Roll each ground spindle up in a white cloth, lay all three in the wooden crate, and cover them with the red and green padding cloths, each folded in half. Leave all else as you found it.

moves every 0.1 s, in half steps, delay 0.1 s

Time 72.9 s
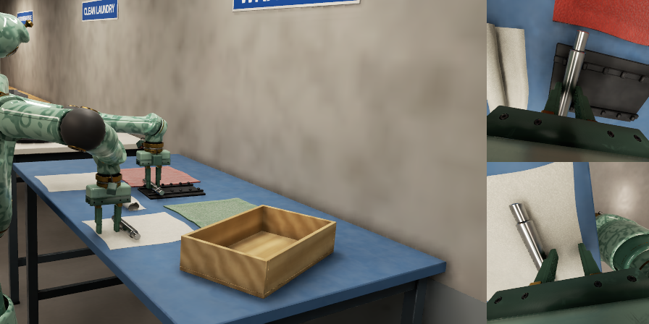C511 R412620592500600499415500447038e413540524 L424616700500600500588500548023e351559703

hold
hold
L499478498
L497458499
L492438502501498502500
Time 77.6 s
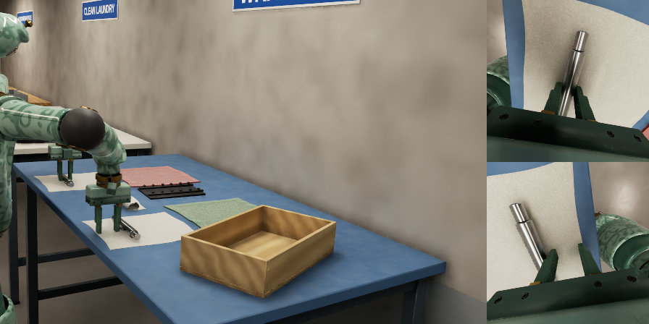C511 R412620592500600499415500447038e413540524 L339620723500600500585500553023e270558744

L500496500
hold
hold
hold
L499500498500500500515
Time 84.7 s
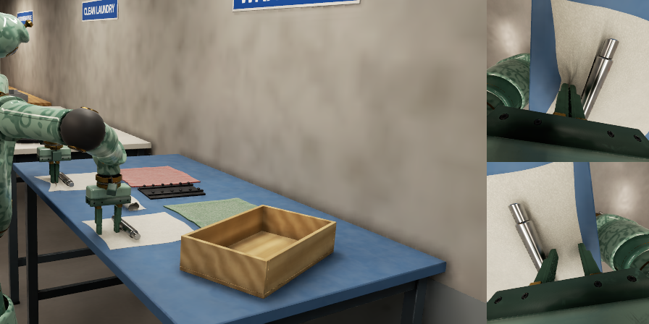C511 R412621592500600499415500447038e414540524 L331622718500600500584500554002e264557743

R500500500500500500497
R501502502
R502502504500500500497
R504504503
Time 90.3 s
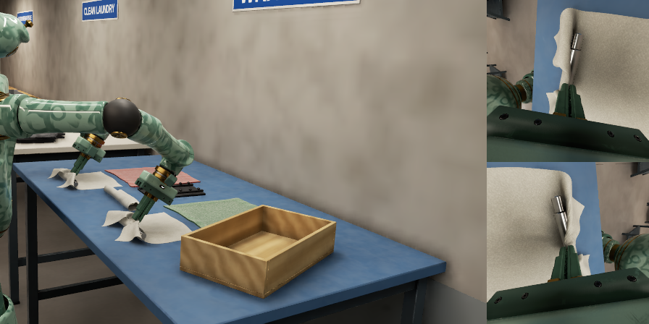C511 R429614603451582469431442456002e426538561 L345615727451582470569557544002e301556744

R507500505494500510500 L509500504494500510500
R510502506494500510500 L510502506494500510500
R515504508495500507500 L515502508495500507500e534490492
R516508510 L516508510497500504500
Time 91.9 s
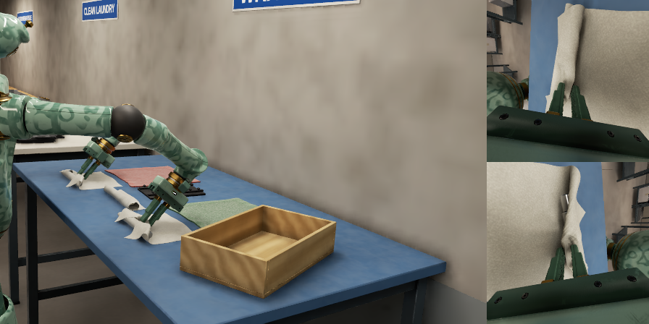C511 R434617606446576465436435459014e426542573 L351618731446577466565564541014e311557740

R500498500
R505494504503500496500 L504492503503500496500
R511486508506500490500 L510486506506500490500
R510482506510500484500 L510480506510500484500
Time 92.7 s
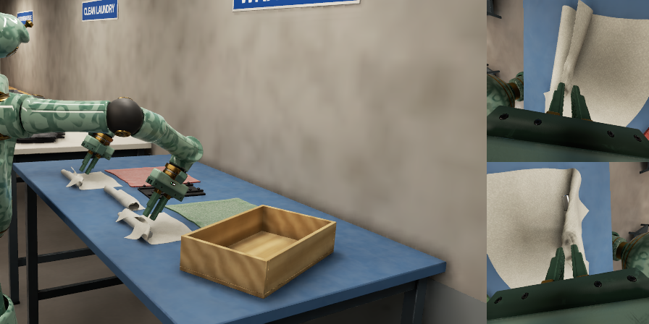C511 R437612608460588475426453453014e426536563 L353613732460588475575547547014e303555743

R497482499513500478500 L496482497512500480500
R491486496513500478500 L491486496514500479500
R487490491512500480500 L485490492513498478500
R480492488512500480500e487486448 L480492488511498478500
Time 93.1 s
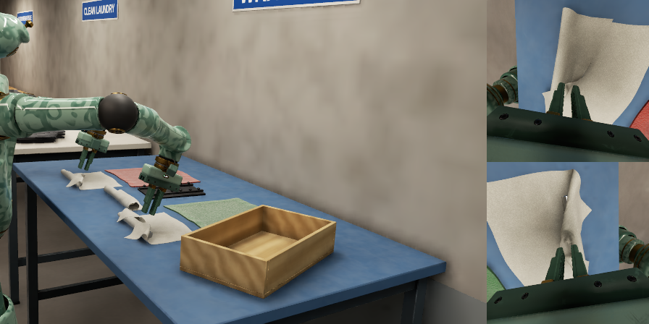C511 R435609607474595484419470449014e424533552 L352610731474595484580530551014e293554745

R477494485512500480500e484490443 L477494485512500480500
R474494484514500479500 L474496484512500480500
R475496486514500479500 L474496484512500480500
R478494487512500480500 L477496485511500481500
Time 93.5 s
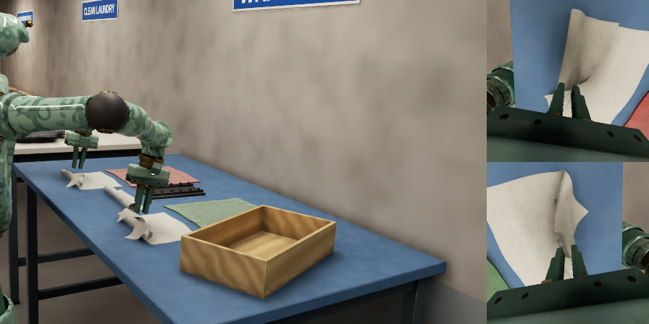C511 R430608604489599493416487447014e421532540 L347609728489599493584513553014e282554746

R478496489510500484500 L480496488510500484500
R484496490507500487500 L484496490507500487500
R489496492506500490500 L489496492506500490500
hold
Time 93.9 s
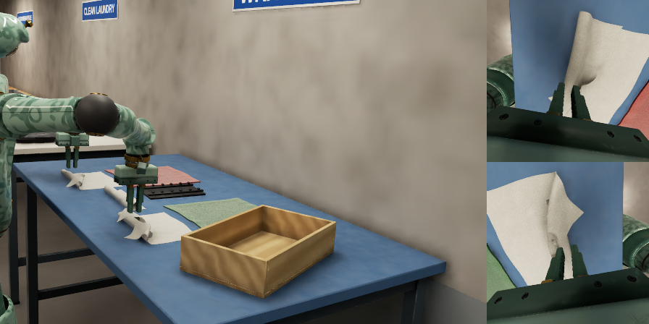C511 R427607602500600500416499446014e418533532 L343609726499600499584501554014e274553746

L497500499
hold
hold
R485510492 L490510494
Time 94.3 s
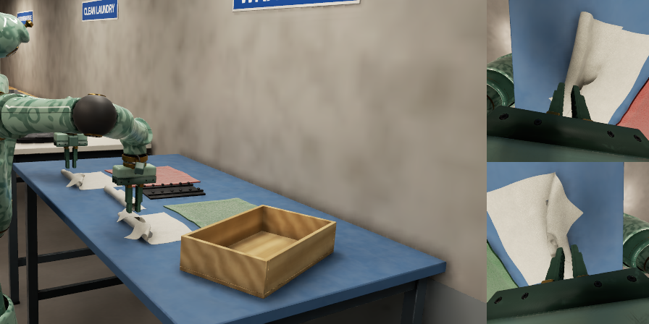C511 R427607602500600500416500446014e417533532 L343609726499600500584501554014e274553746

R474524484 L482524487
R477534485 L482534487501500497500
R484536490 L487534493
R491522496 L495522498
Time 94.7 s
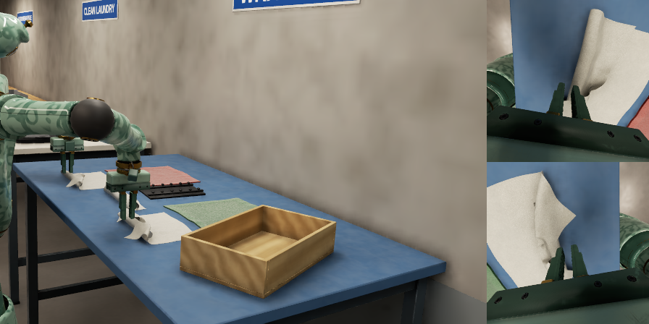C511 R423614599500600500416500446014e417536530 L340615724500600500584500554014e271555745

R496508497
L499500498
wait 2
R500502500 L499500498
L500502500
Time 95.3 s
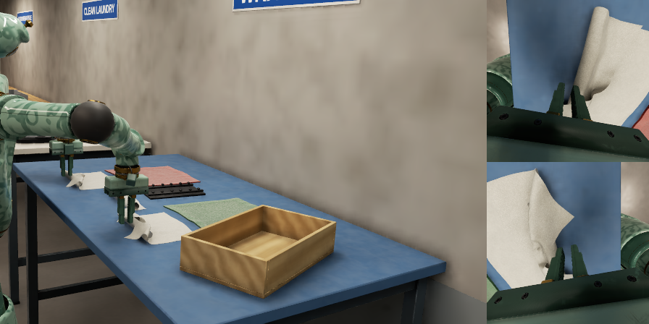C511 R422615599500600500416500446014e417537530 L340616724501600500584499554014e270556745

R504502503 L505502502
R510502506 L510502506
R513502509 L513502509
R515502508 L514504511
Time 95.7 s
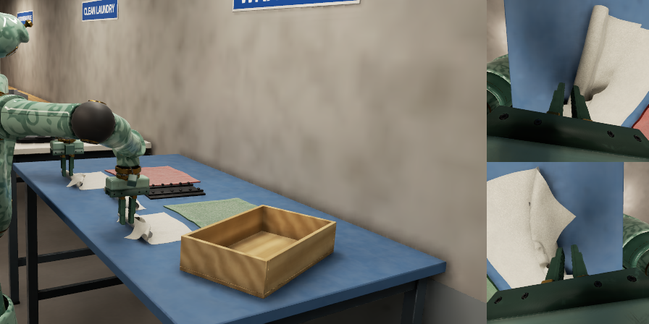C511 R424616600500600500416500446014e418537532 L341616724501600500584499554013e272556745

R514504511 L514504511
R514504511 L513504509
R513502509 L513504509
R513500509 L512504510
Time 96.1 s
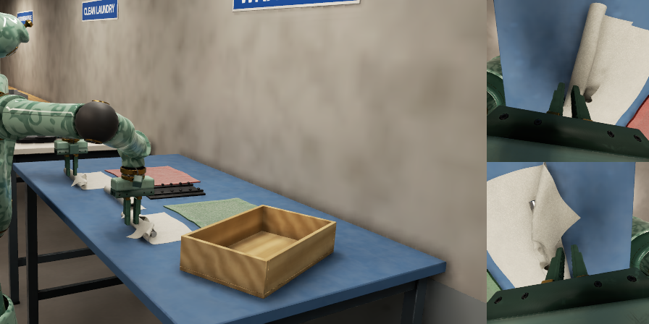C511 R427616602500600500416500446014e419537534 L345616726501600500584499554014e274557745

R513502509 L513504509
R514504511 L513504509
R514506511 L513506509
R513506509 L513506509
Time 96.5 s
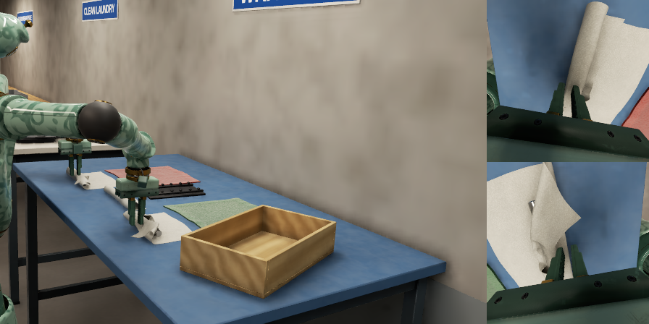C511 R430617604500600500416500446014e420537536 L347616728501600500584499554014e277557745

R513506507 L514504511
R513504509 L513502509
R515502508 L512502510
R515502508 L513500509
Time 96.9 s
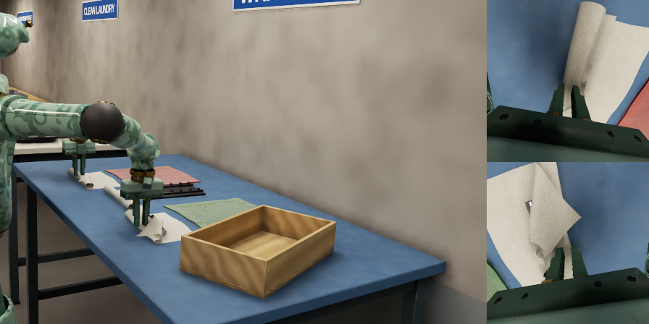C511 R433618605500600500416500446014e421538539 L350616730500600500584500554014e279558745

R513502509 L513502509
R514504511 L514504511
R513506509 L513504509
R513506509 L516506510
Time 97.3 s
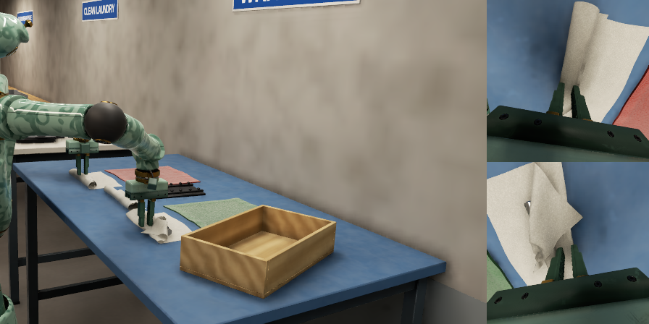C511 R436619607500600500416500446014e422538541 L353616732500600500584500554014e282558745

R513504509 L515504508
R514504511 L513504509
R513504509 L513506509500500500500
R513506507 L513506509
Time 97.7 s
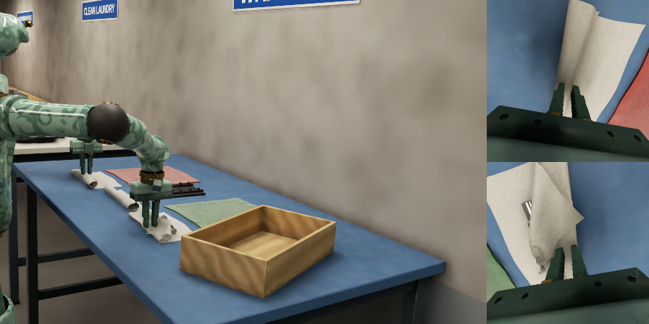C511 R438620609500600500416500446014e423539544 L356616734500600500584500554014e285559745

R509504504
R504504503 L504506503
hold
hold
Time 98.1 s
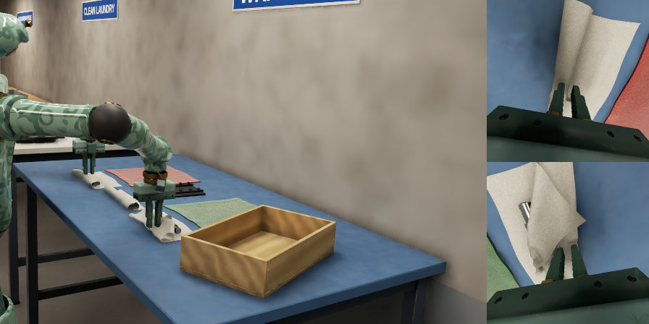C511 R440620610500600500416500446014e423539545 L358616735500600500584500554014e286559745

hold
hold
hold
R500494500
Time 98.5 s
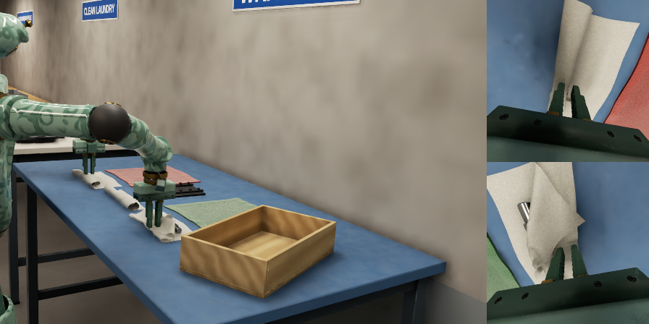C511 R440620610500600500416500446014e423539545 L358616735500600500584500554014e286559745

R499486498
R497476499
R497468499
R501466502
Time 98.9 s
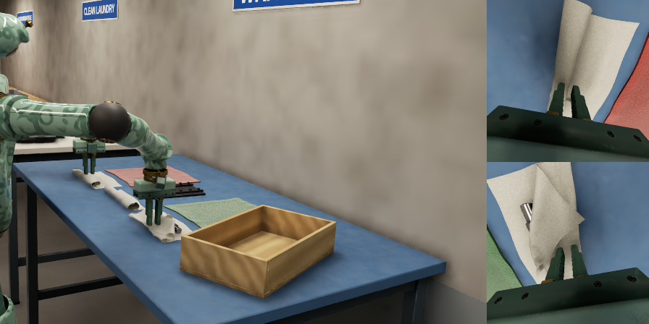C511 R440617610500600500416500446014e422537543 L358616735500600500584500554014e286559745

R506468504
R515476508
R519482511
R517488512
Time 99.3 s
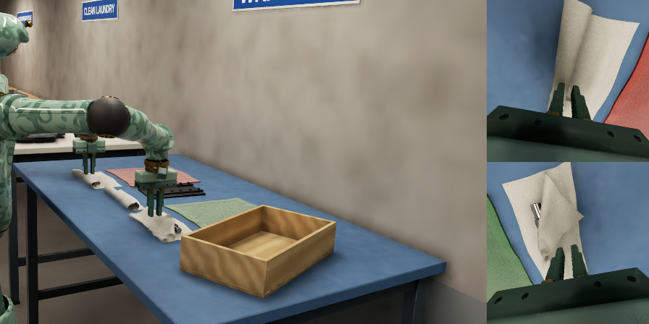C511 R442611611500600500416500446014e423535544 L358616735500600500584500554014e286559745

R512492510
R506496504
hold
hold
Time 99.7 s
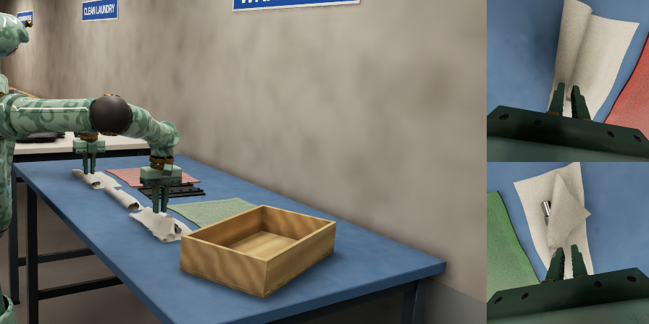C511 R444610612500600500416500446014e423534546 L358616735500600500584500554014e286559745

hold
hold
R501500502
R501502502
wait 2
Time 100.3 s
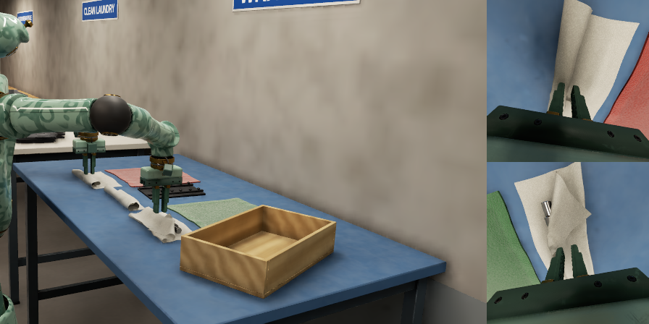C511 R444610612500600500416500446014e423534546 L358616735500600500584500554014e286559745

hold
R502500504500500500532
R505500504
R510502506
R513502507
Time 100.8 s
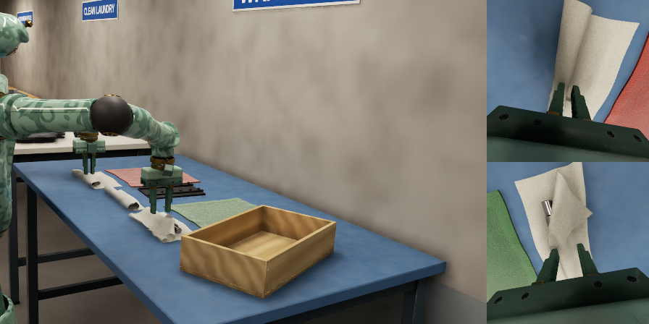C511 R445610613500600500416500446046e423535547 L358616735500600500584500554014e286559745

R511504508
R510502506498502501500
R506502504
R504502503
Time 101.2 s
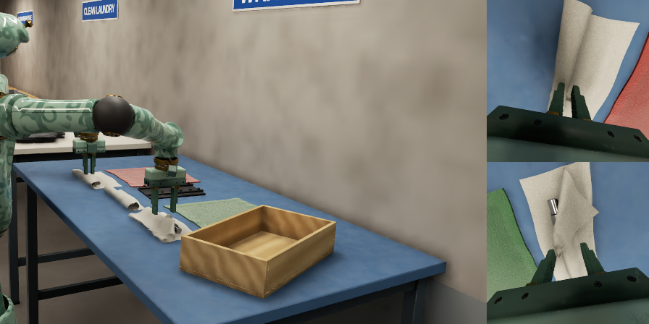C511 R447611614499600499415499447046e424535549 L358616735500600500584500554014e286559745

R503502501
R501500502
hold
hold
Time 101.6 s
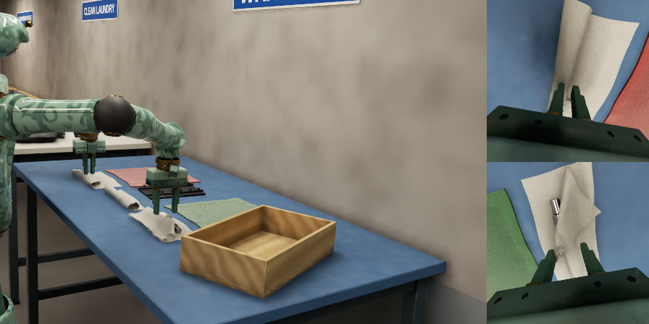C511 R447611615499600499415499447046e424535550 L358616735500600500584500554014e286559745

R500506500
R500512500
R498520501502498499500
R499524503
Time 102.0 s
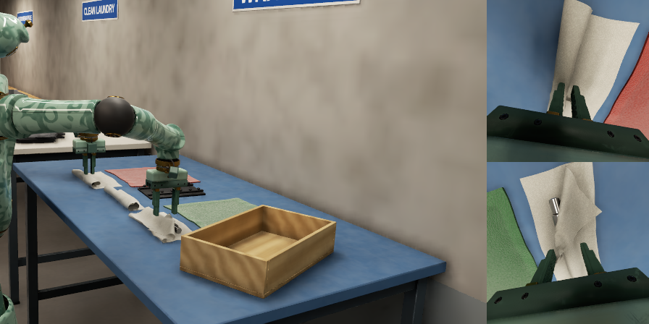C511 R447613615499600499415499447046e424536550 L358616735500600500584500554014e286559745

R499526503
R498524501
R498518501
R498512501
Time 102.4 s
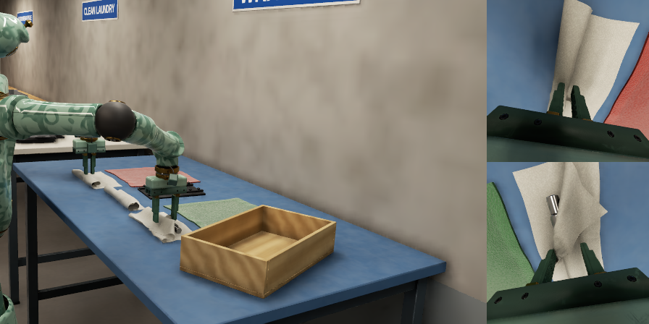C511 R447618615500600500416500446046e424539551 L358616735500600500584500554014e286559745

hold
hold
hold
R500500500499500498460
R500500500499500498460
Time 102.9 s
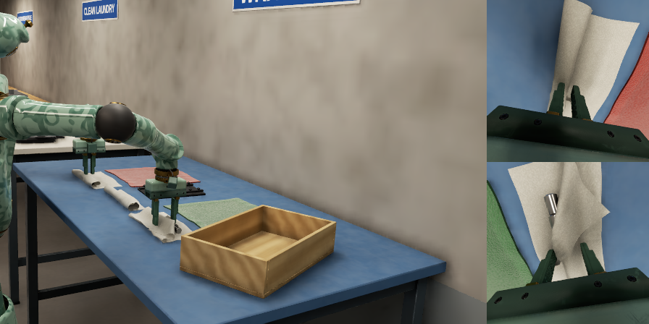C511 R447619615500600500416500446046e424539551 L358616735500600500584500554014e286559745

R500500500500500500460
R500500500500500500490
R500500500500500500490
R500500500500500500490
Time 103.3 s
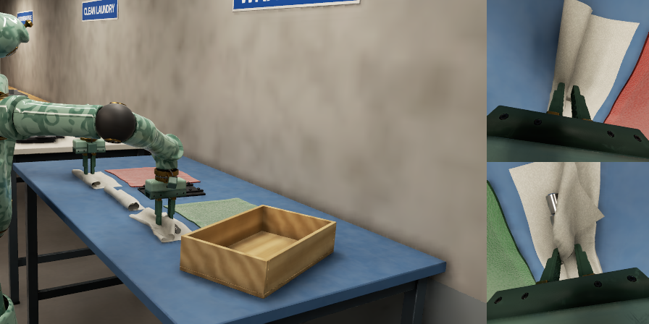C511 R447619615500600500416500446026e424539551 L358616735500600500584500554014e286559745

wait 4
R495496498
R491492496
R482492491
R476492488
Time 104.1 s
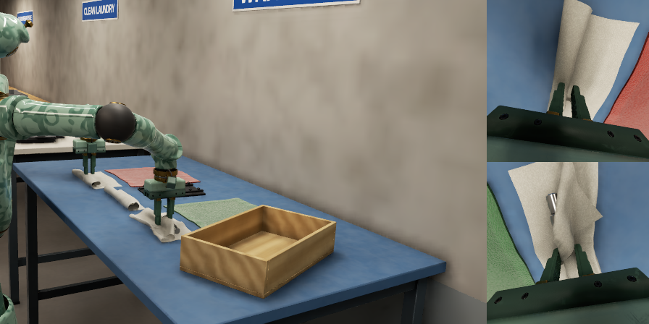C511 R446619614500600500416500446026e424539549 L358616735500600500584500554014e286559745

R472494485
R474496484
R474492484
R472492485
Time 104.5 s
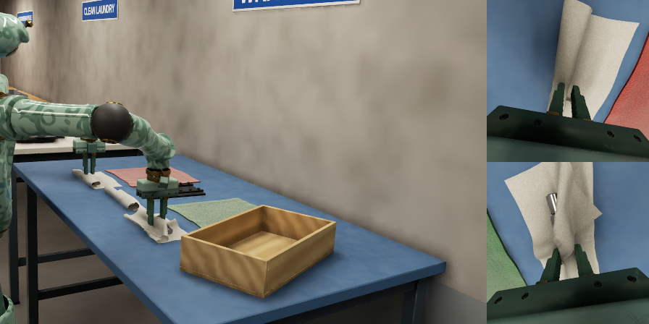C511 R441619611500600500416500446026e423538545 L358616735500600500584500554014e286559745

R474494484
R474496484
R474496484
R471496483
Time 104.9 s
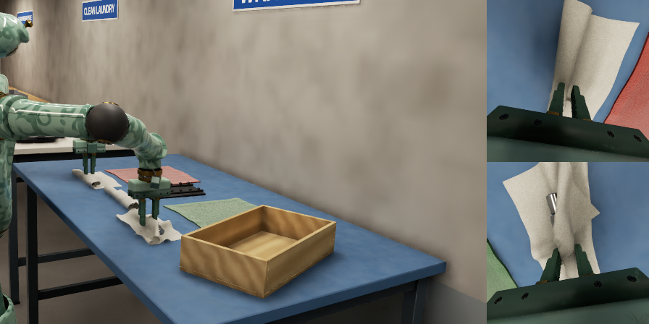C511 R435618608500600500416500446026e421538540 L358616735500600500584500554014e286559745

R471496483
R472496485
R475496486
R478498489
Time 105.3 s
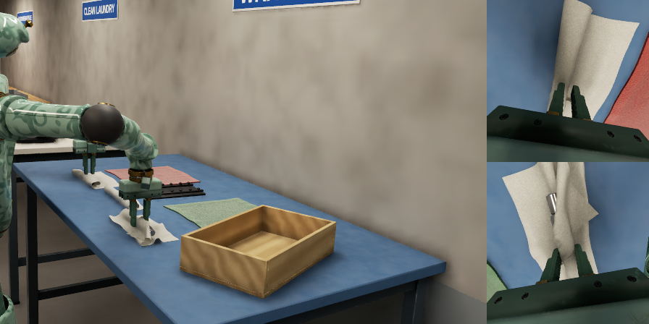C511 R430618604500600500416500446026e420539536 L358616735500600500584500554014e286559745

R484500490
R489502492
R494500496
hold
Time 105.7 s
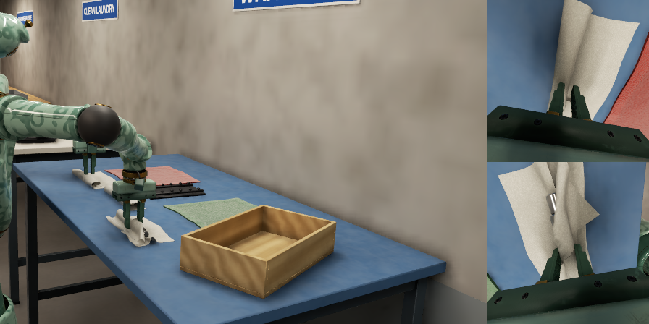C511 R427619602500600500416500446026e419539534 L358616735500600500584500554014e286559745

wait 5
R500498500
R498500501
R498500501
R500496500 L500500500
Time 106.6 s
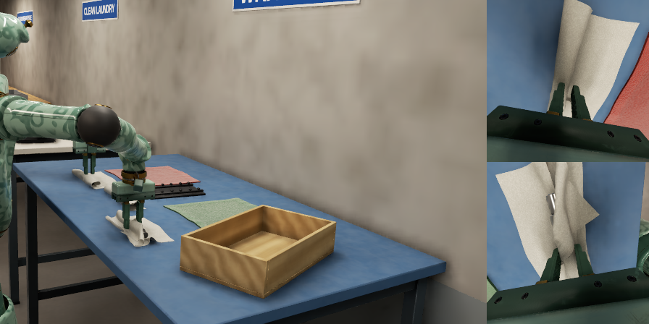C511 R426619602500600500416500446026e419539535 L358616735500600500584500554014e286559745

hold
hold
hold
hold
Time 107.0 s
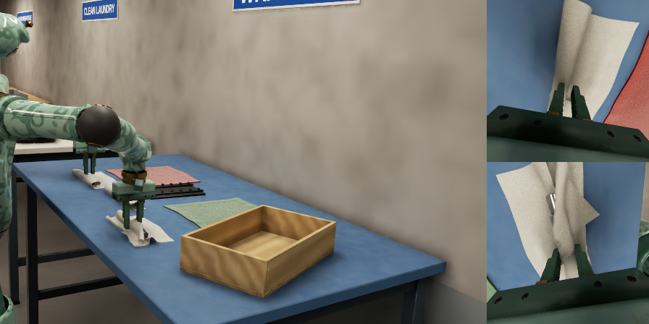C511 R427619602500600500416500446026e419539535 L358616735500600500584500554014e286559745

hold
R498500501500500500512
hold
hold
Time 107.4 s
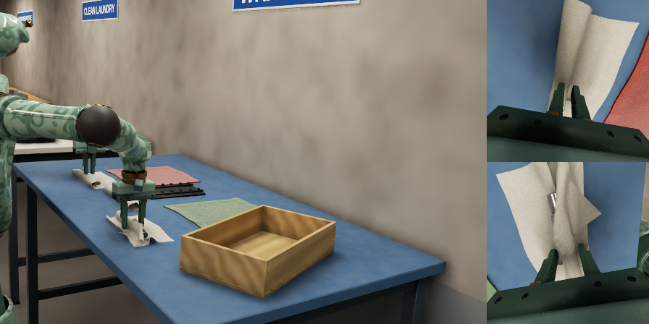C511 R427619602500600500416500446038e419539535 L358616735500600500584500554014e286559745

hold
hold
hold
R499498498
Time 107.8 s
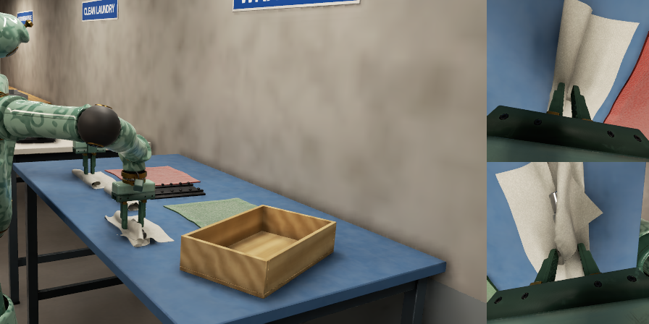C511 R427619602500600500416500446038e419539535 L358616735500600500584500554014e286559745

R496498497
R494500496
R490500494
R489500492
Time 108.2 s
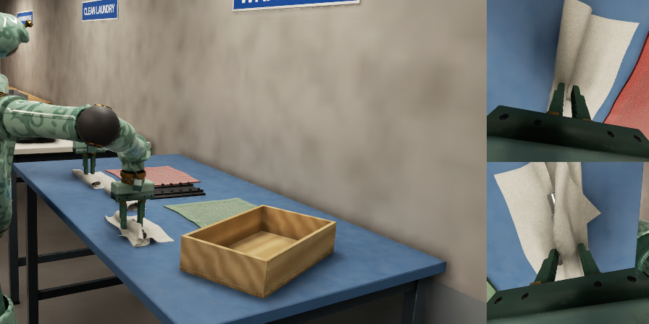C511 R425619602500600500416500446038e419539534 L358616735500600500584500554014e286559745

R489498492
R487498493
R487500493
R487500493
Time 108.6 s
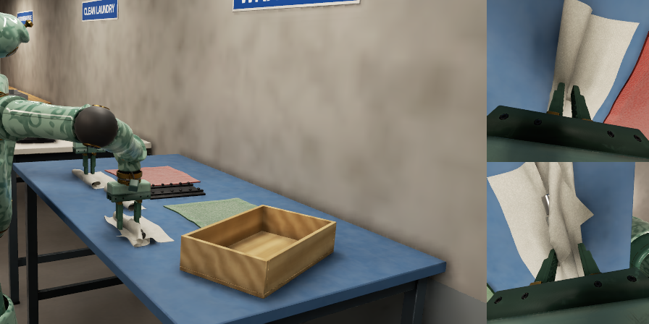C511 R423619600500600500416500446038e418539532 L358616735500600500584500554014e286559745

R487500493
R487500491501500502500
R487500491
R487500491
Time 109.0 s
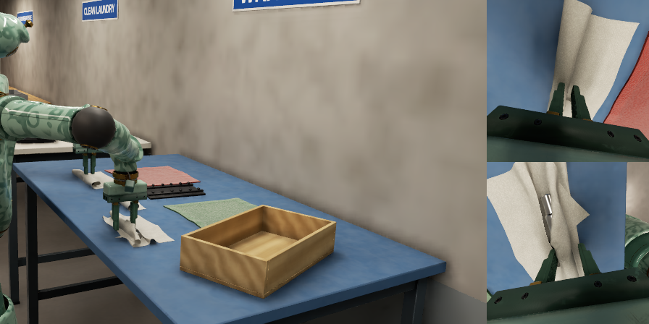C511 R421619599500600500416500446038e417540530 L358616735500600500584500554014e286559745

R487498493
R487498493
R487500493
R487500491
